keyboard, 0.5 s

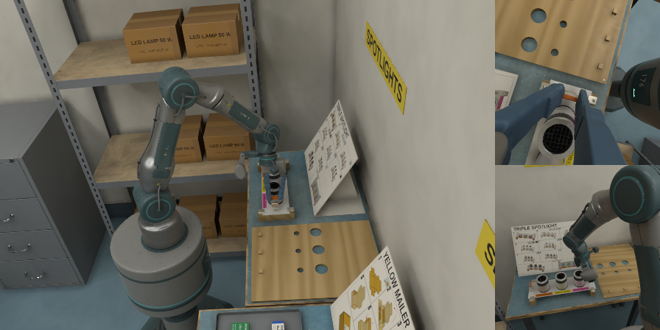R -20 1084 1239, -1 95 -31, -100 0 1, 23. Base. Camera 1183, -6 60 80, 99 10 0

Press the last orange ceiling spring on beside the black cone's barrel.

> d1 f4 s2 i1 j1 x23
